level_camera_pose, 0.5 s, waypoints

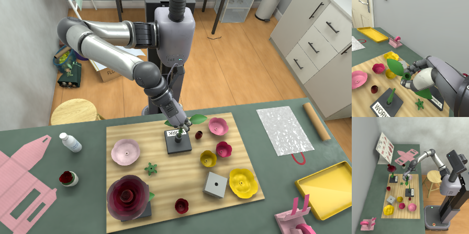R 85 506 276, 43 88 19, 40 0 -92, 16, tips 13 23 104, 20 51 106, 6 53 106, -8 35 50. Base. Camera 1713, 9 86 49, 99 -10 0
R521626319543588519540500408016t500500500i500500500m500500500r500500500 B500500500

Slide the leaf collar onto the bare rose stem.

R521627327542589521545500410001t501506499i499496499m500497499r500500501
